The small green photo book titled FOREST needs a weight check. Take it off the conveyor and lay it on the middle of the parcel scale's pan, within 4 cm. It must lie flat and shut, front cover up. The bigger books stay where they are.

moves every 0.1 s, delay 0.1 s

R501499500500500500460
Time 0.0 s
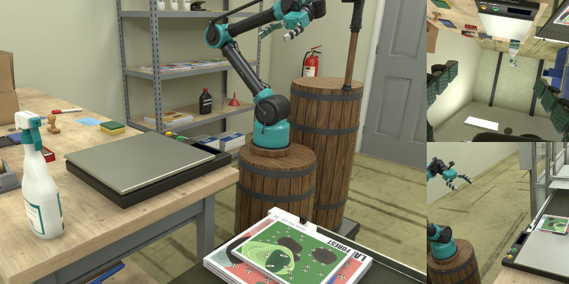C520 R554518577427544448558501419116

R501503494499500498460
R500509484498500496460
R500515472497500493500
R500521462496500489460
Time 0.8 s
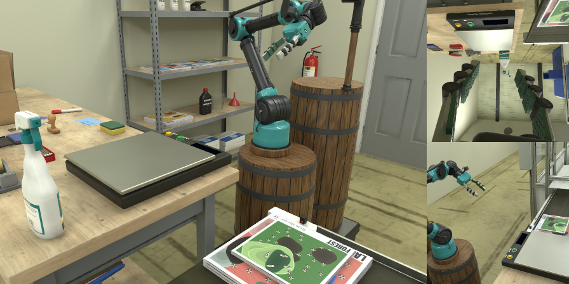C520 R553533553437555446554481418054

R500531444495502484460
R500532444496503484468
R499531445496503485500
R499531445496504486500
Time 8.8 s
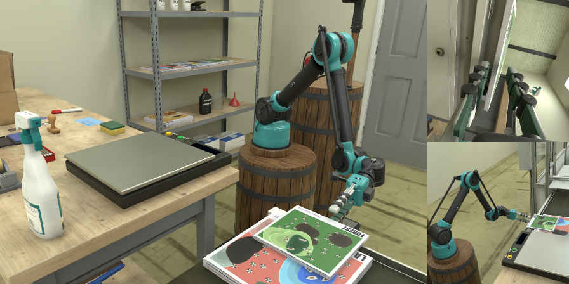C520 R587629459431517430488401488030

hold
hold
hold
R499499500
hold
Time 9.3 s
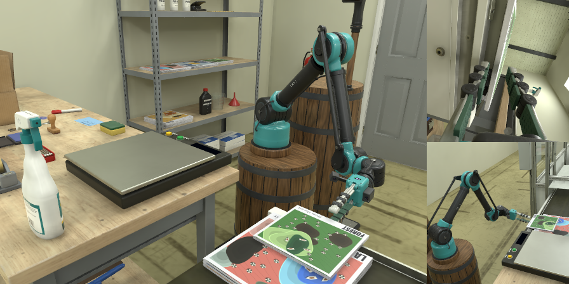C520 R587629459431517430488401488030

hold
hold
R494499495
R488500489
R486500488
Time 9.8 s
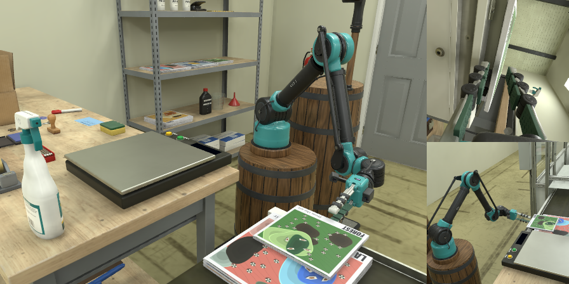C520 R586629458431517430488401488030

R489499490500500500470
R493498494
R498497499
R500495502
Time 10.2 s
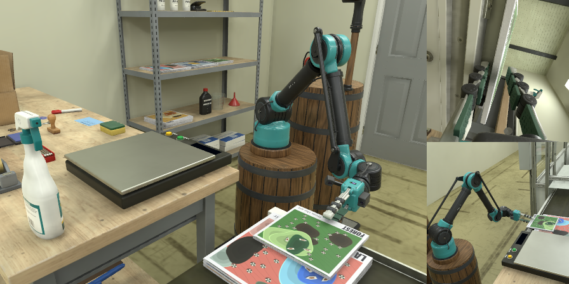C520 R581630453431517430488401488029

R500495502
R500496501
hold
hold
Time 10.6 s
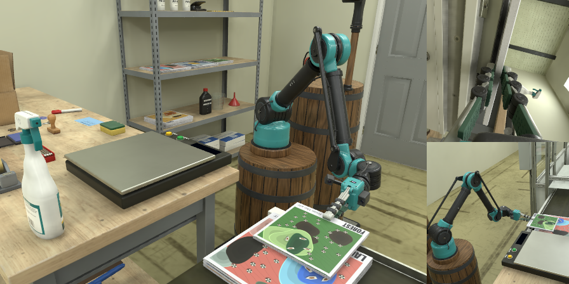C520 R581628453431516430489401488012

hold
R499487502
R498473502
R494461504
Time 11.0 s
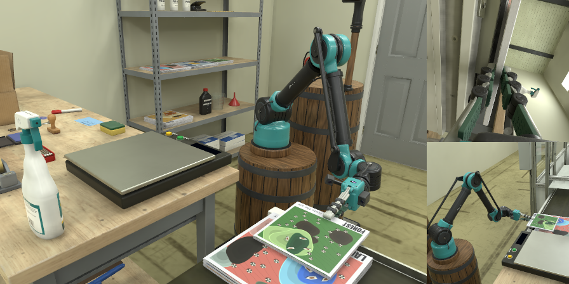C520 R581627453431515430490401489010

R489453507
R478449512
R468450515
R461452518
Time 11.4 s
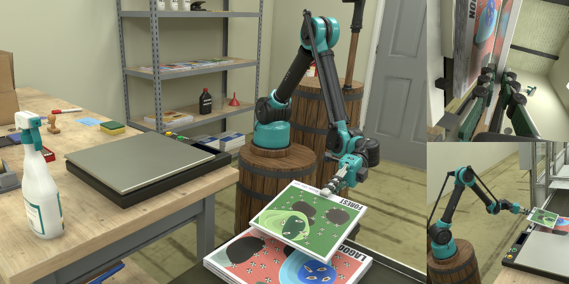C520 R576609456431520430486402486010

R458455520
R456456522
R455458522
R452462523
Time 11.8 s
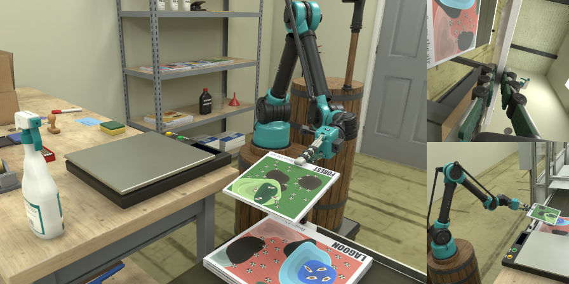C520 R558590464432519430486402486010

R449468524
R446475526
R444483527
R443491528
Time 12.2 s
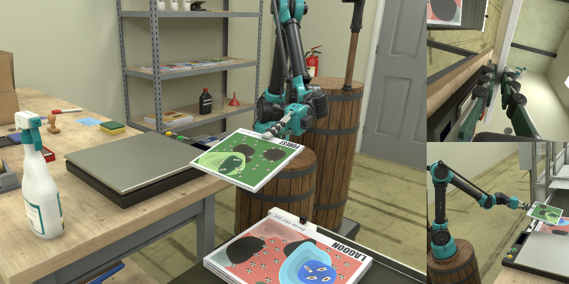C520 R536577473432519429487402486010

R442497528
R442501528
R442502527
R442502527
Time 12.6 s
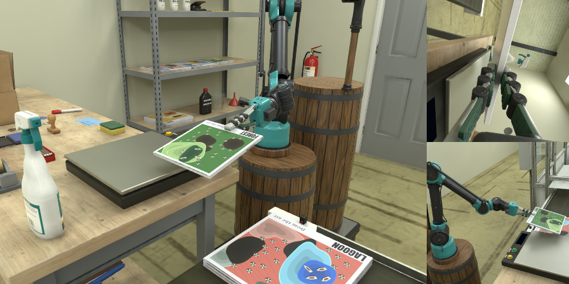C520 R511575485432519429487402487010

R442502527
R443503527
R447504525
R457504520
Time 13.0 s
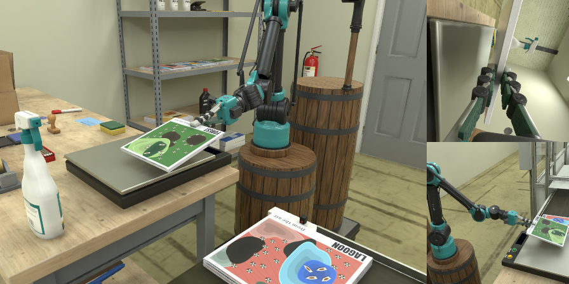C520 R486577496432518429487402487010

R467504515
R474506512
R477508511
R480510510
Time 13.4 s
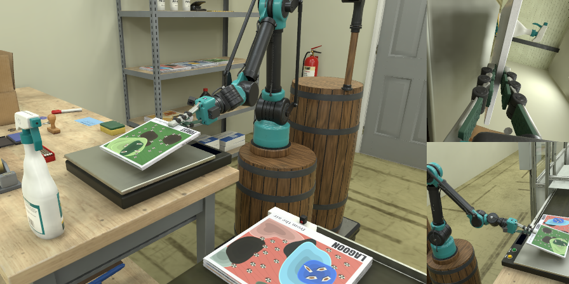C520 R471580503432518430487402487010

R484509508
R490504505
R497499503
hold
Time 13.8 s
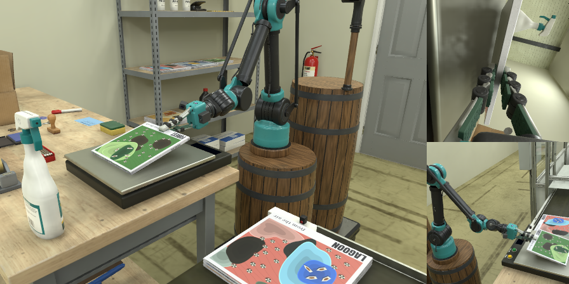C520 R464584506431518430487402487010

hold
R500503501499500501525
R499508501
R499507500503500497500
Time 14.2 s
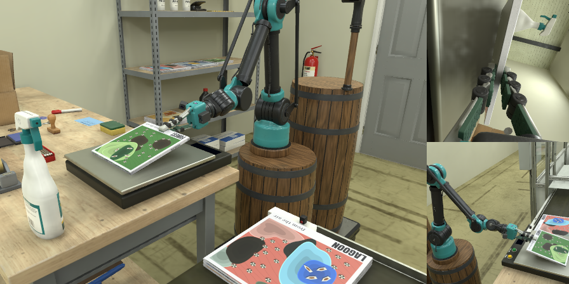C520 R464585506431519430487402487010

R499503500508500493500
R499501500511500489500
R498502498512500488500
R499503498512500488500
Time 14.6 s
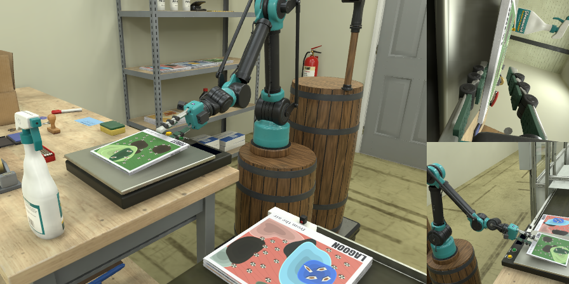C520 R463588506433532432478405478035

R501503500512500489500
R503502502510500490500
R505500504508500492500
R506499506508500492500
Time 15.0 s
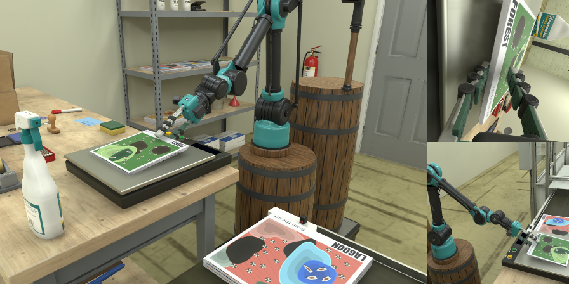C520 R463589505440553440463415462034

R506499506509500491500
R505500505511500489500
R505499505513500488500
R507496507512500488500
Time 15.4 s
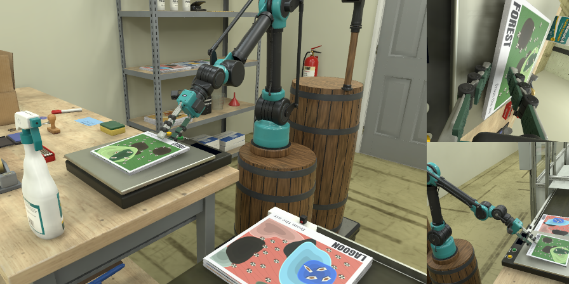C520 R465590507449568448452427451034

R509492509510500490500
R513482513506500493500
R517472516503500497535
R519464519502500498500
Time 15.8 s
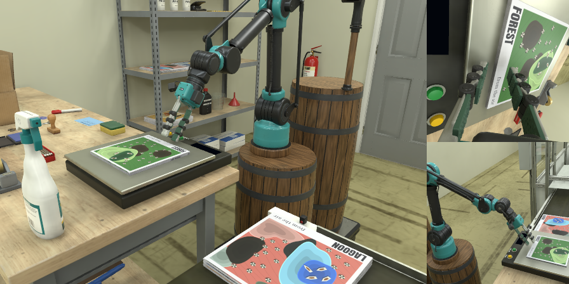C520 R469586511460582459442443442035

R519461519
R517464518
R514470515500500500500
R510479510
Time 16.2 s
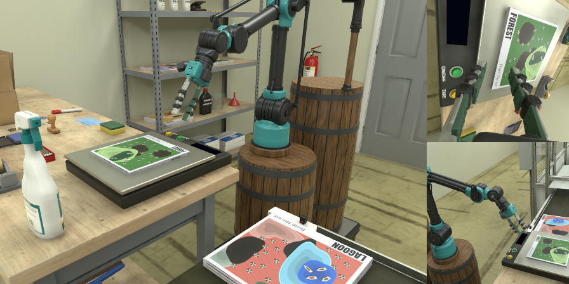C520 R477571519462584461441445441044

R506488506
hold
R501498501
hold
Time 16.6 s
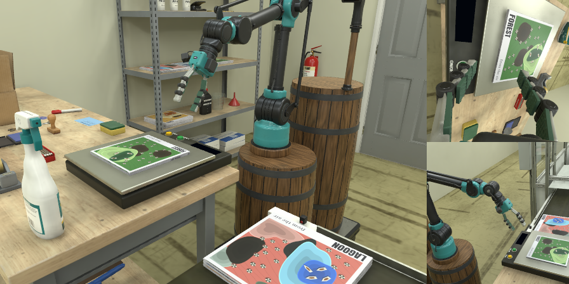C520 R480565522462584461441445440070

hold
hold
hold
hold
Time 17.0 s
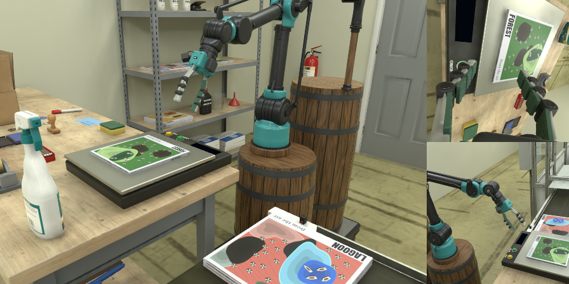C520 R480565522462584461441445440070

R501499500
hold
hold
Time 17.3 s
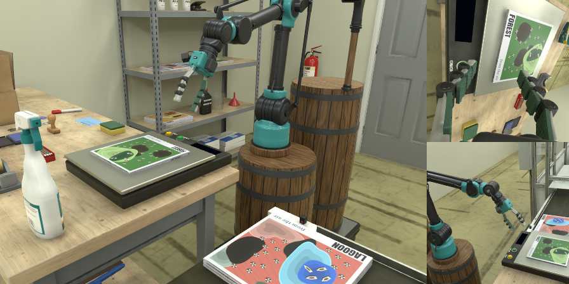C520 R480565522462584461441445441070

hold
hold
hold
hold
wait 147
done
